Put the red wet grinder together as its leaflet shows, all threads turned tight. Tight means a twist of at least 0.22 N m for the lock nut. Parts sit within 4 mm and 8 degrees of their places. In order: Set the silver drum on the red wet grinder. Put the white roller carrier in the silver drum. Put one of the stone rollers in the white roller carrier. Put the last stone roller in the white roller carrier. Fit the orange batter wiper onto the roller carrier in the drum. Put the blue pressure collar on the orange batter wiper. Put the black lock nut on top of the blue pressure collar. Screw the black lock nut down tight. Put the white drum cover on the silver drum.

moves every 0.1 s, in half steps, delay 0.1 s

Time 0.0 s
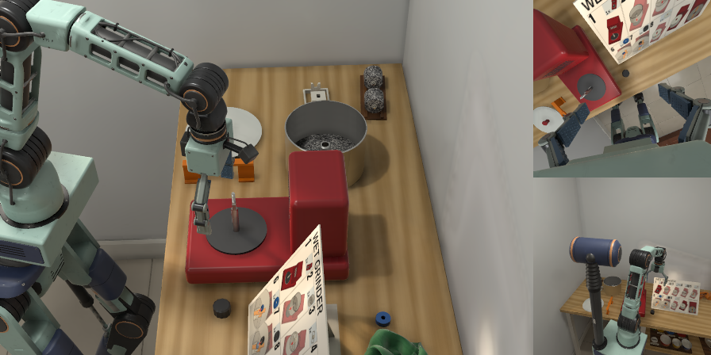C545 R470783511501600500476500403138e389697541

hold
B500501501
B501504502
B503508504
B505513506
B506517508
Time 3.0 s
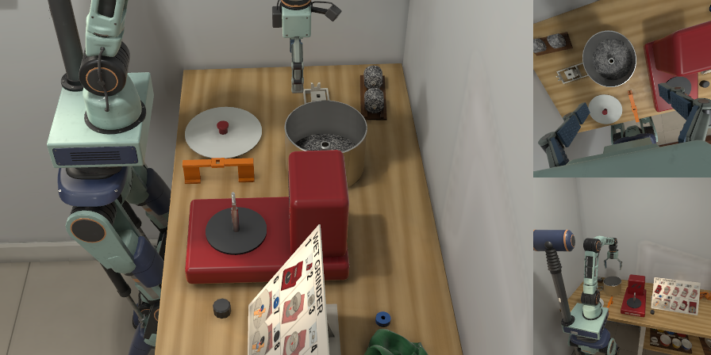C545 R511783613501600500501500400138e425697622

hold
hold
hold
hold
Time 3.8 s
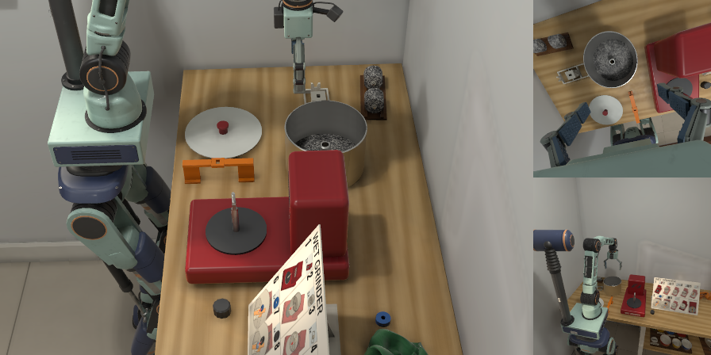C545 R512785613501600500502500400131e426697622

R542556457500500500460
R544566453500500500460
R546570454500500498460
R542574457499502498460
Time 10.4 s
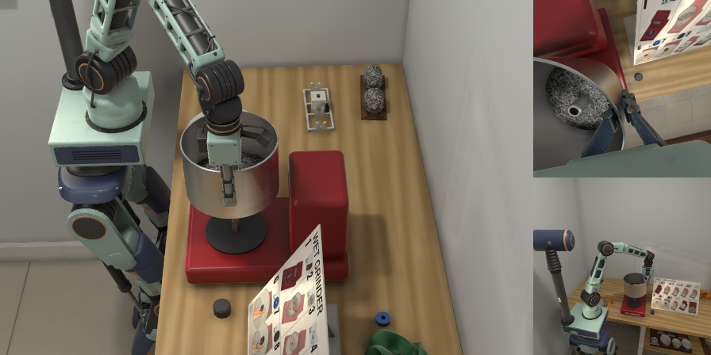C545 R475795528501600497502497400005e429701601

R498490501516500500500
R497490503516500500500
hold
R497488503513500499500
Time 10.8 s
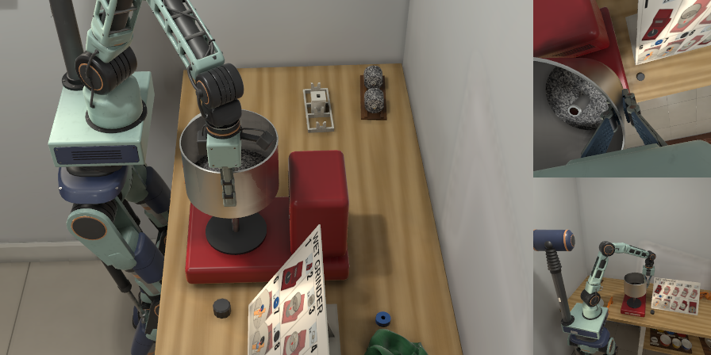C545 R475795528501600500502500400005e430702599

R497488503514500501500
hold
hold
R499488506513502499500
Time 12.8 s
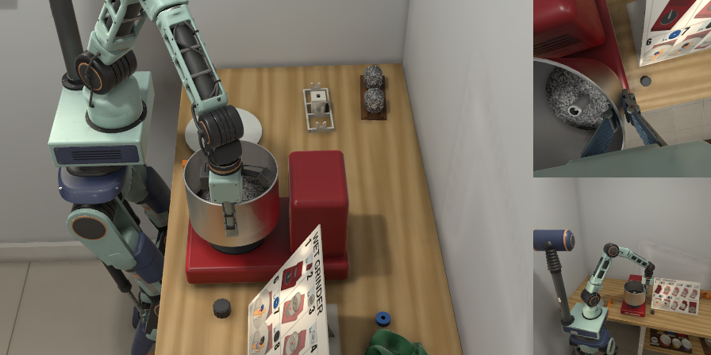C545 R475818527501600501501501400005e436706594

hold
R499488506
R496488507
hold
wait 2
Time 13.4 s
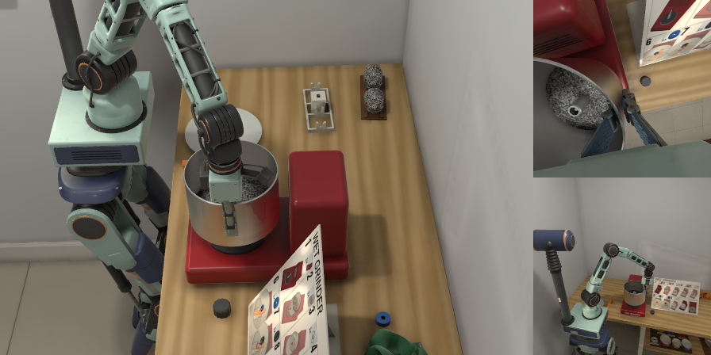C545 R475817527502600501501501400005e436706594

R496504507
R496520507
R496532507
R496534507
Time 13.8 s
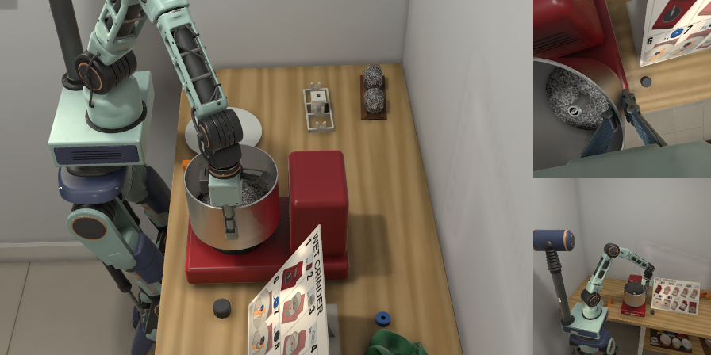C545 R475821527502600501501501400005e436707593

R496530507
R496528507516498502500
R496520507
R496512507
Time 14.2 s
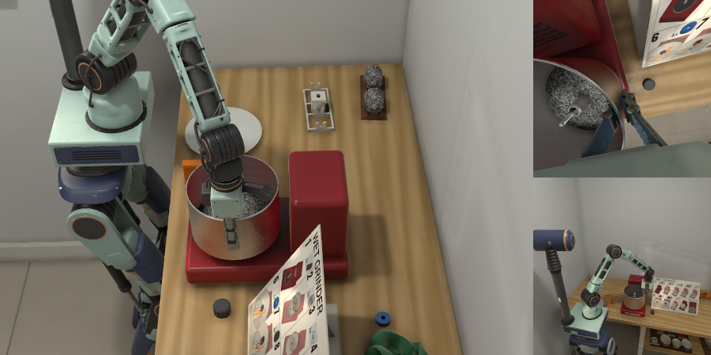C545 R475829527501600502501502400005e440710590

R496502507515500499500
hold
hold
R496504507500498500522
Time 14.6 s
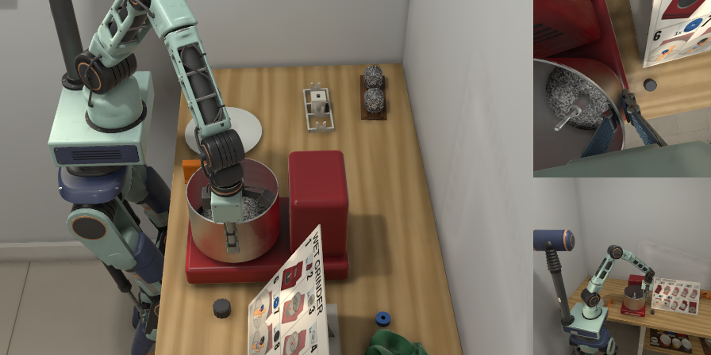C545 R475831527501600503501503400005e441711588

hold
hold
hold
hold
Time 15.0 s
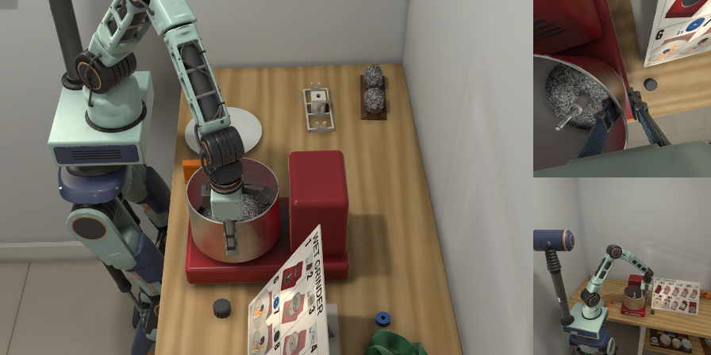C545 R475831528501600502502502400028e440710590

hold
R500498502502500500500
R500478500
R500454500
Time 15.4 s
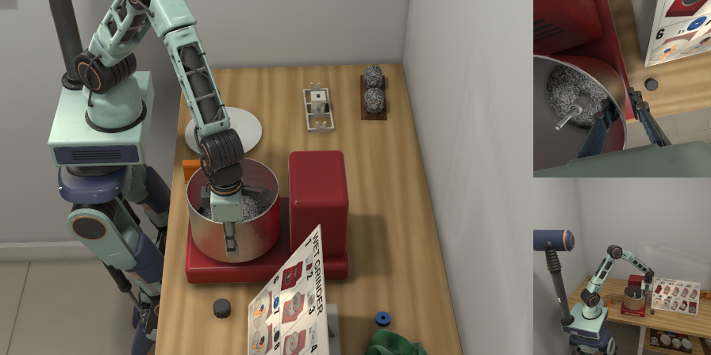C545 R475831528501600503502503400028e440711589

R500428500
R500414500
R500414500
R500424502500500500534
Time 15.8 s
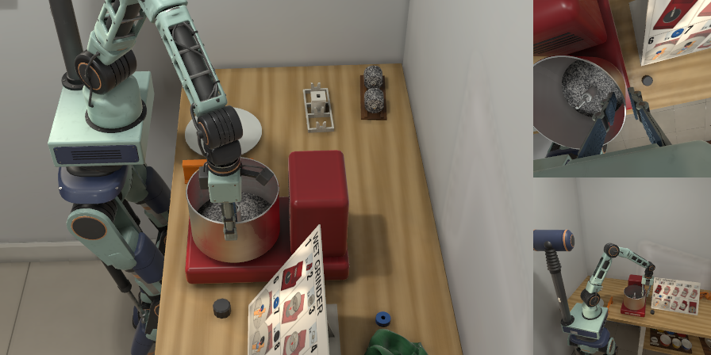C545 R475815528501600503502503400028e436707593

R506436518
R513444538
R523450565
R529458583
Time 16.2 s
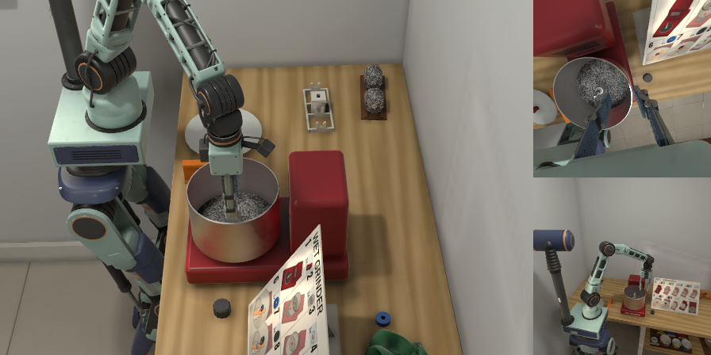C545 R476801534502600503502503400056e431702599

R534468595
R534482597
R535494599
R535502599
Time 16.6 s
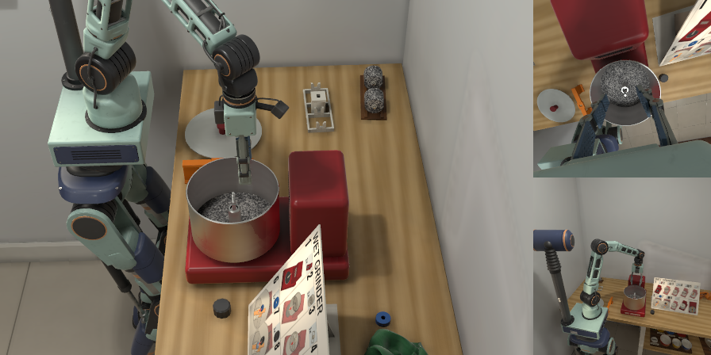C545 R483796554502600502502502400062e424698609

R535510599
R536516597
R537518600500498502500
R536520597
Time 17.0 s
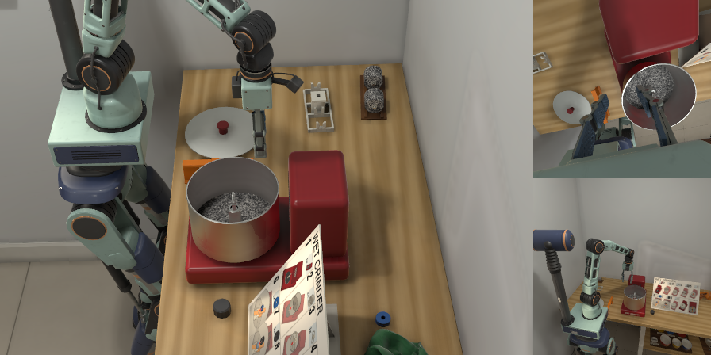C545 R491798576501600502502502400062e420696615

R535524599
R534526597
R536526597
R536528597
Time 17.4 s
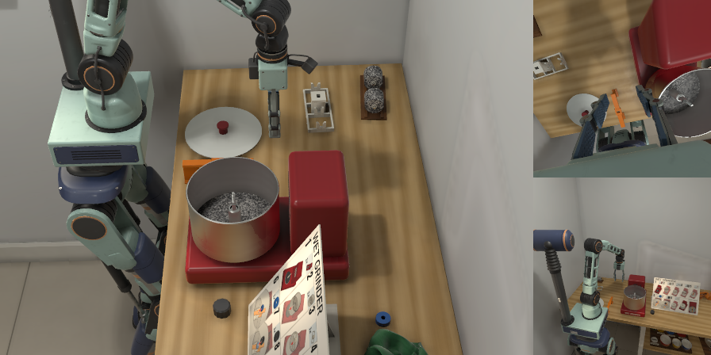C545 R498803597500600502503502400062e422696618

R536528597500498498500
R536528597
R534526595
R534526595500500500500
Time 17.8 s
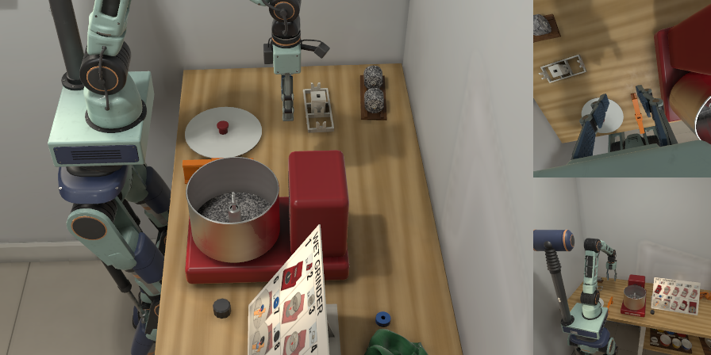C545 R506809618501600501503501400062e428698622

R536526595
R536528597
R536528595
R536528595500498500500
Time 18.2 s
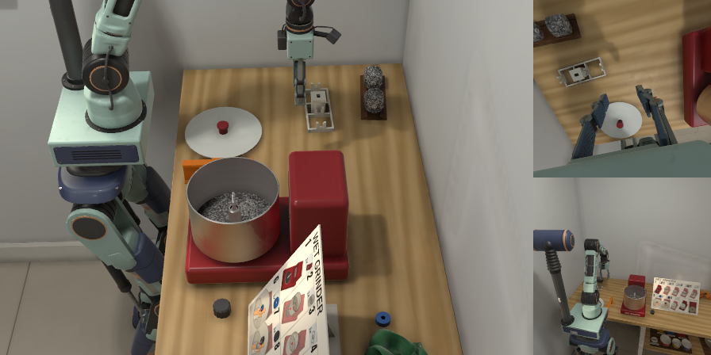C545 R513815639500600501503501400062e437701628

R536532595
R535536593
R532542588e542534547
R531548584
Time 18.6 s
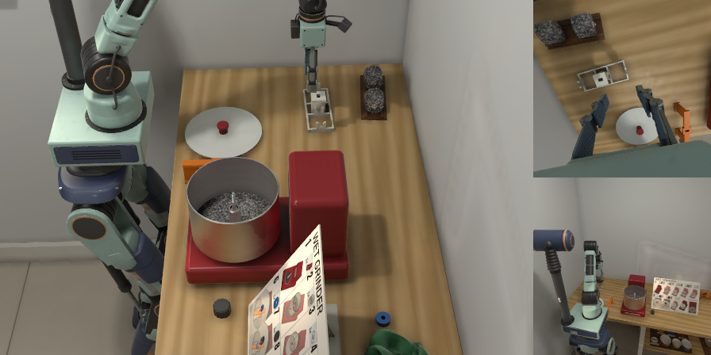C545 R521822660499600501504501400062e448708636

R526560570
R519566548
R510558525500498498500
R504540507
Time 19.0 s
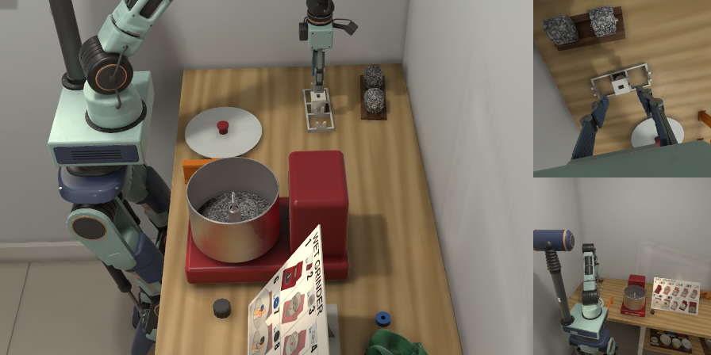C545 R526835673499600501504501400062e457717645

R500522500500500498500
hold
hold
hold
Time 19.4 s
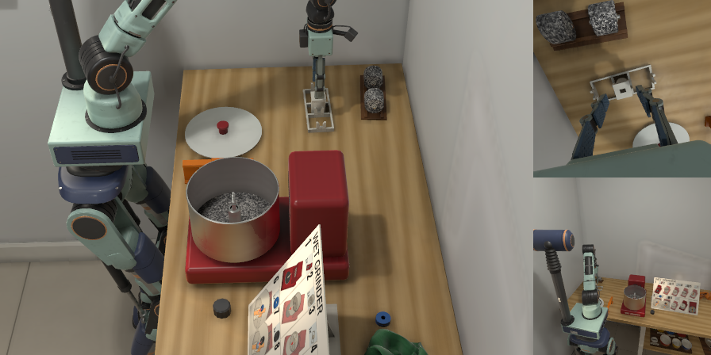C545 R526840674500600501504501400062e459720647

hold
hold
R500500498
R501500496
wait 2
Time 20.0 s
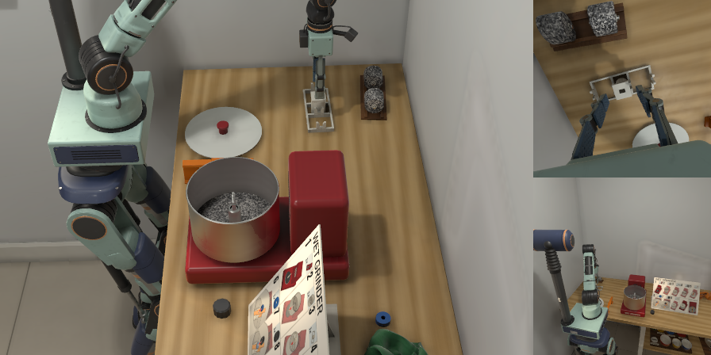C545 R526840673500600501504501400062e459719646

hold
R500520500
R500538500
R500542500500498500500
R500532500
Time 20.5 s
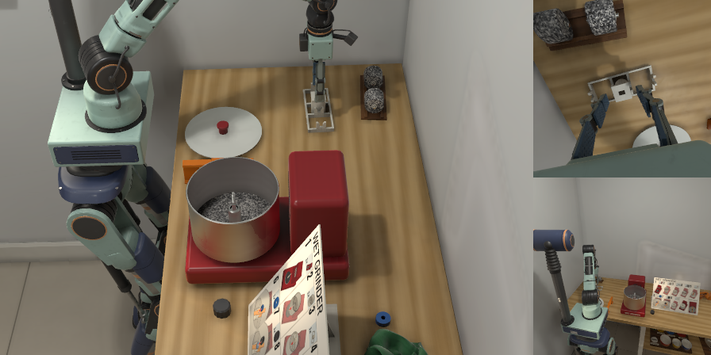C545 R526844673500600501504501400062e461721647

R500518500
hold
hold
R500498500500500500460
